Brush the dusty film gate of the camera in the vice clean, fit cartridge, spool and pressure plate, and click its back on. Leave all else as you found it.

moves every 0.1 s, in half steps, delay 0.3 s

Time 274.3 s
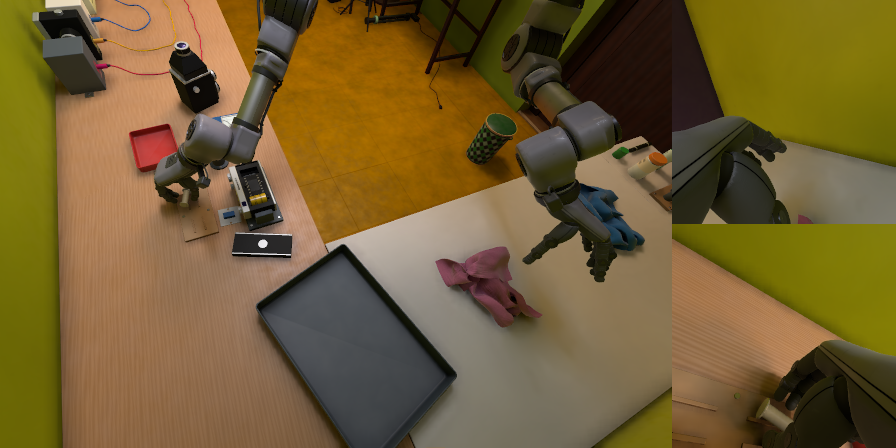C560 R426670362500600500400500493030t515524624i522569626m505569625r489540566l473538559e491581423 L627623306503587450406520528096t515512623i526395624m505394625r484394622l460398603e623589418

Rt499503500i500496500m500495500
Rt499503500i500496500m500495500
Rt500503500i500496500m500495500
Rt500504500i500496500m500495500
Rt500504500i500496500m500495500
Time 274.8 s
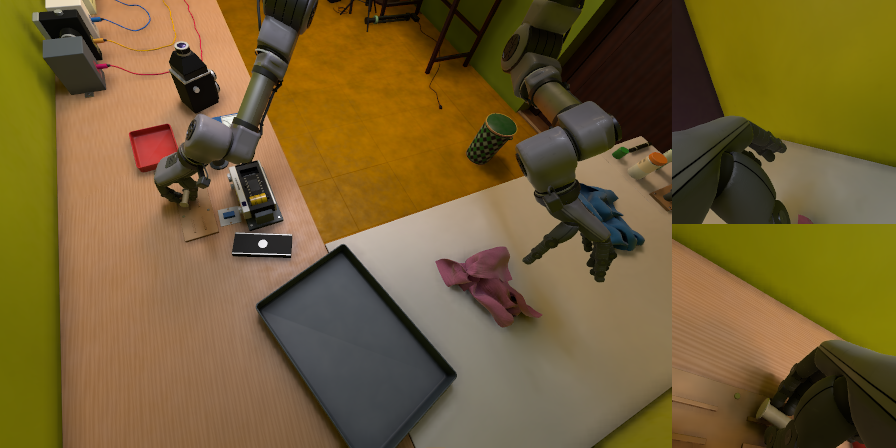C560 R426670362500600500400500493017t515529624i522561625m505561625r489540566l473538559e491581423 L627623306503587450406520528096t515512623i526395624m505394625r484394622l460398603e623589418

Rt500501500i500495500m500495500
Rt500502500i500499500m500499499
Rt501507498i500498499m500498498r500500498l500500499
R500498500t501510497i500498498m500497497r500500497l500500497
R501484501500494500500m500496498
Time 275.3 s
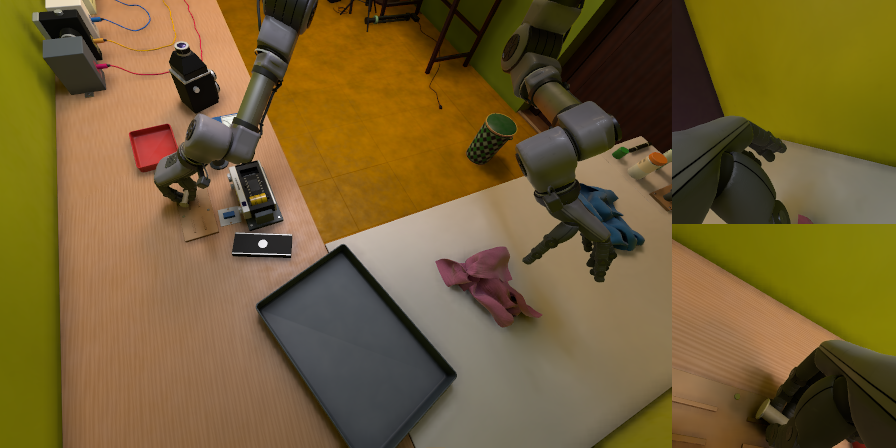C560 R426669362500600500400500493011t515530625i521556626m505556626r489540566l473538559e491581423 L627623306503587450406520528096t515512623i526395624m505394625r484394622l460398603e623589418

R504470501500486500500t501509498i500495499m500495499r500500497
R509464505500476500500r500500497l500500498
R511464505499466499500m500495498l500500498
R516468507499460499500r500500497l500500498
R520472508500460500500l500501498
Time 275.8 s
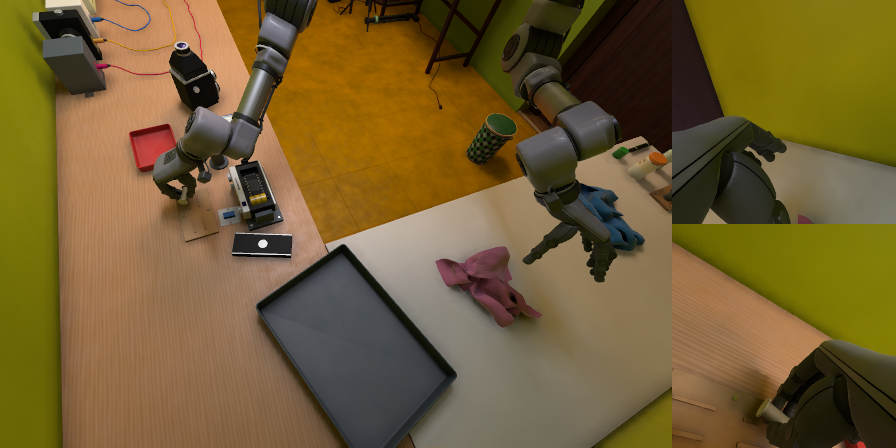C560 R427664363500600500401500483010t515532624i521557626m505556626r489540562l473538556e491584431 L627623306503587450406520528096t515512623i526395624m505394625r484394622l460398603e623589418

R523474508500460500500
R526476511500460500500r500501497l500501498
R527482512501460499500
R529484513501460499500
R530486512499460499500r500501499l500501499
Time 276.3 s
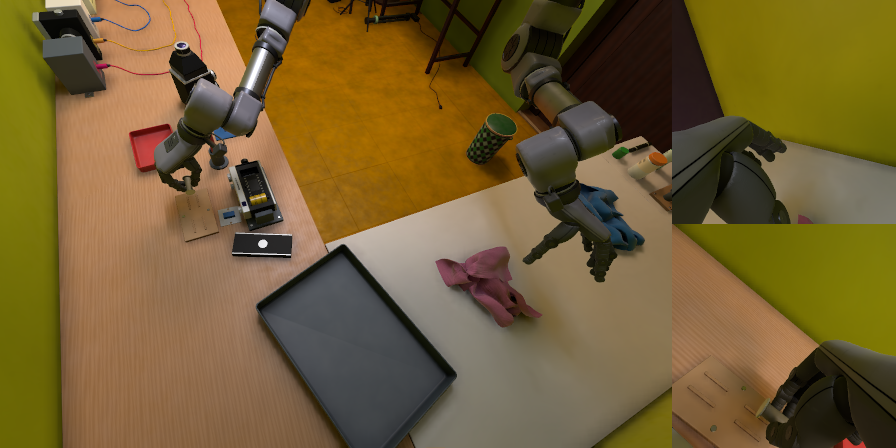C560 R433657365500600500414500449010t515532624i521557626m505556625r488541558l473539553e488586448 L627623306503587450406520528096t515512623i526395624m505394625r484394622l460398603e623589417

R532488513499460499500
R532490513500460500500
R533492512500460500500
R533494512500460500500
R533496515500460497500
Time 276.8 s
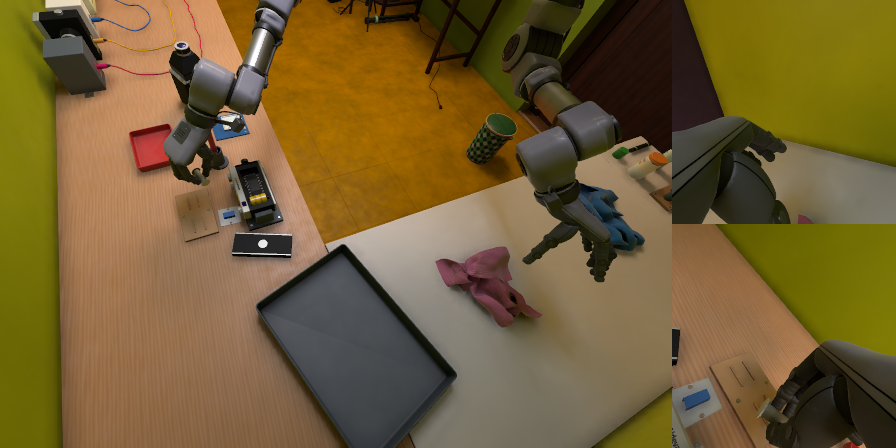C560 R441653368500600500438500422010t515532624i521557626m505556625r488542556l472540552e486585461 L627624306503587451406520528096t515512623i526395624m505394625r484394622l460398603e623589418

R533498515500460497500
R533498515500460500500
R532498513500460500500
R533500512500460500500
R532502513501460499500
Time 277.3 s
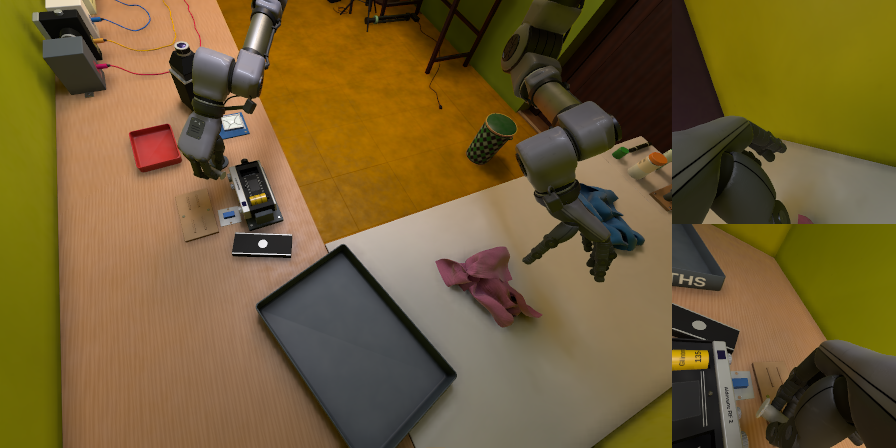C560 R450652372500600500470500405010t515532624i521557626m505556625r488542556l472540552e483583469 L627623306503587450406520528096t515512623i526395624m505394625r484394622l460398603e623589418

R533502515501460499500
R533502512499460499500
R533506515499460499500
R533508515501460499500
R532508513501462499500t500509498i500495498m500496499r500501500l500501499
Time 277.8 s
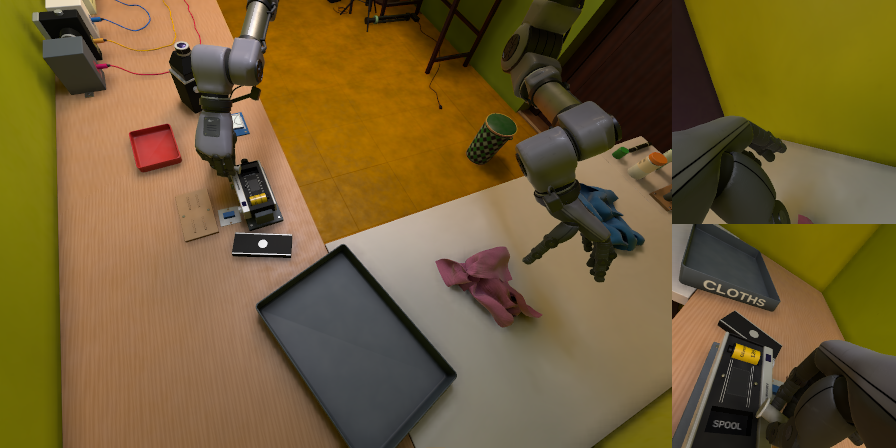C560 R458653375500600500506500400010t515532624i521557626m505556625r488542556l472540552e479580473 L627623306503587450406520528096t515512623i526395624m505394625r484394622l460398603e623589418

R527508509500468500500
R520508508500474500500
R511504505
R503500500500494500500
R500500500
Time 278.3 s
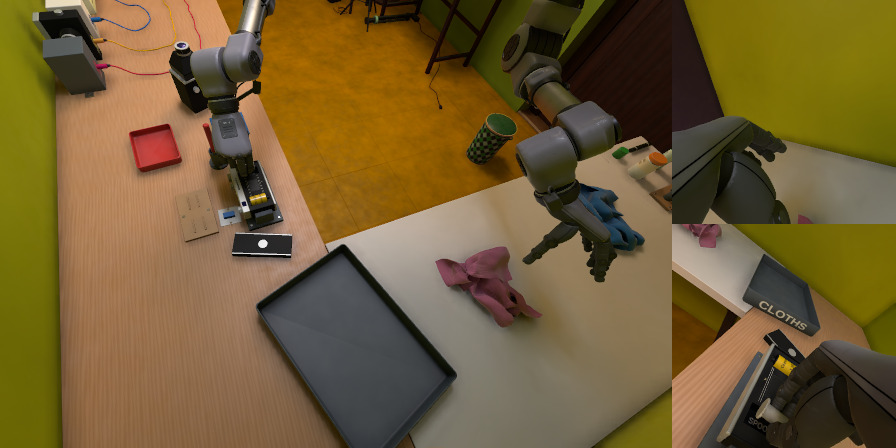C560 R466655378500600500537500407010t515532625i521557625m505556626r488543556l472541551e478580473 L627623306503587450406520528096t515512623i526395624m505394625r484394622l460398603e623589418

R500500500501500499500
hold
hold
R500502500496498507500
R501504501495496514500
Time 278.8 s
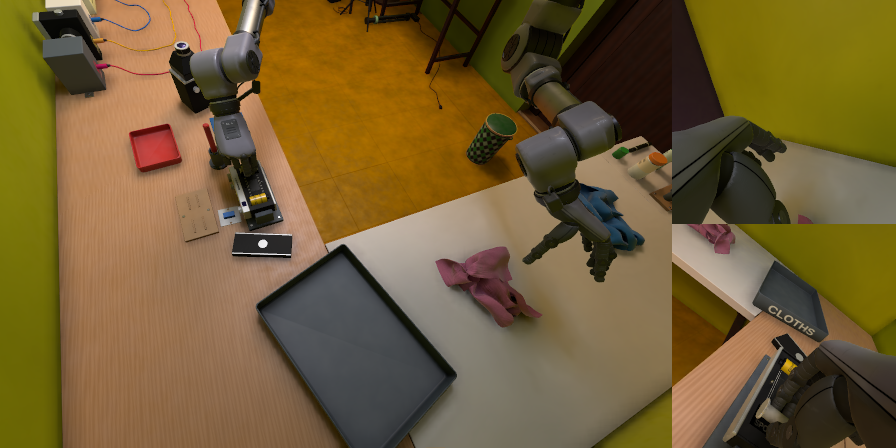C560 R467655378500600501539500408010t515532625i521557625m505556626r488543556l472541551e478580472 L627623306503587450406520528096t515512623i526395624m505394625r484394622l460398603e623589418

R504506501493496516500
R503504500495498514500
R501504499496498510500
R501506499
R501506501500500500500
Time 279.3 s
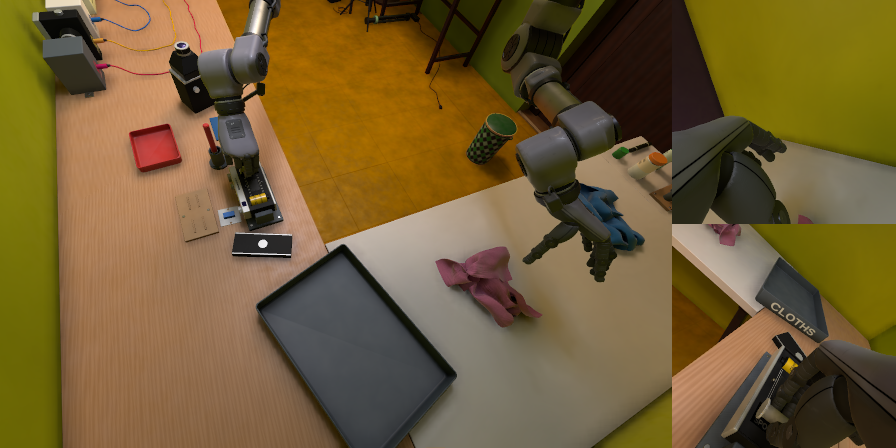C560 R467656378490599496541501409010t515532625i521557625m505556626r488543556l472541551e481581474 L627623306503587450406520528096t515512623i526395624m505394625r484394622l460398603e623589418

R501502501501500496500
R500502500504500490500
R496502499505500486500
R496500499504500490500
hold
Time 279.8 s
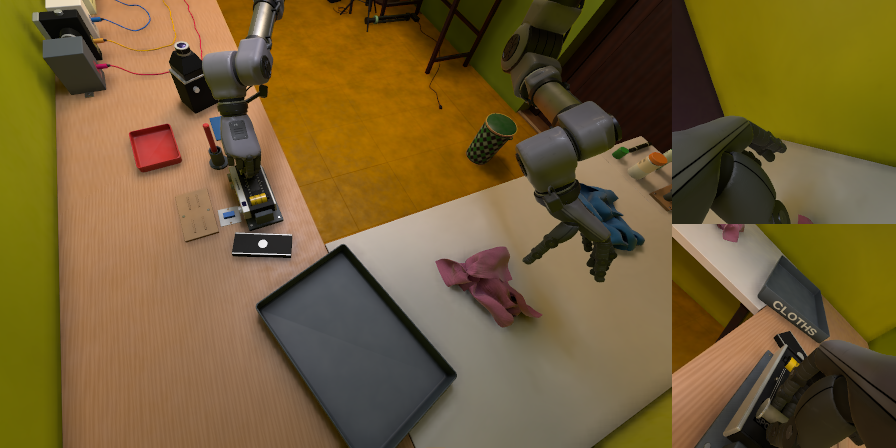C560 R467657378492600497542501409010t515532625i521557625m505556626r488543556l472541551e481581474 L627624306503587450406520528096t515512623i526395624m505394625r484394622l460398603e623589418

R501500501501500499500
hold
hold
Rt501507498i500497499m500496498
Rt500502499i500499499m500499499
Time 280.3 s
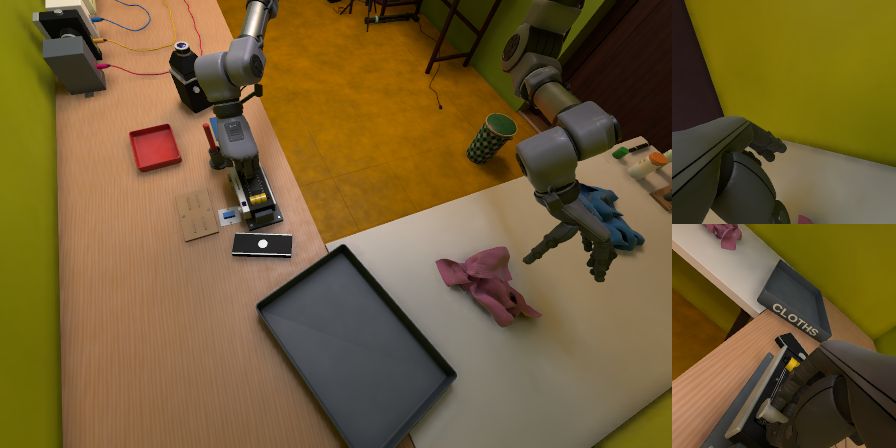C560 R467657378497600499542500409010t515532625i521557625m505556626r488543556l472541551e479581472 L627623306503587450406520528096t515512623i526395624m505394625r484394622l460398603e623589418

Rt500499500i500501500m500501500
hold
Rt500499500i500501500m500501500
Rt500499500i500501500m500501500
Rt500497500i500503500m500503500
